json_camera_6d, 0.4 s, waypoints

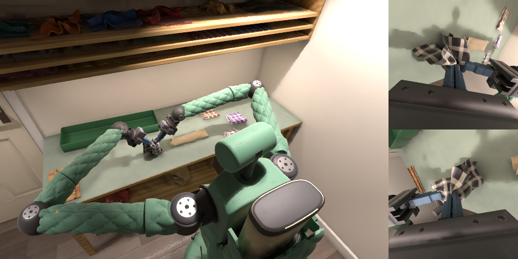R -218 61 1285, -62 73 28, 65 28 71, 2. L -271 77 1265, 58 36 74, 69 -70 -20, 2. Base. Camera 1045, 4 -74 -68
{"right": {"position": [-0.218, 0.061, 1.285], "rotation": [-0.441, -0.624, 0.645, 0.646, 0.278, 0.711], "gripper": 0.002}, "left": {"position": [-0.271, 0.077, 1.265], "rotation": [-0.440, -0.623, 0.647, 0.688, -0.697, -0.203], "gripper": 0.002}, "base": [0.000, 0.000, 0.000]}

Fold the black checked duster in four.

{"right": {"position": [-0.216, 0.070, 1.276], "rotation": [-0.441, -0.617, 0.651, 0.651, 0.279, 0.706], "gripper": 0.001}, "left": {"position": [-0.269, 0.087, 1.256], "rotation": [-0.440, -0.624, 0.646, 0.683, -0.700, -0.210], "gripper": 0.000}, "base": [0.000, 0.000, 0.000]}
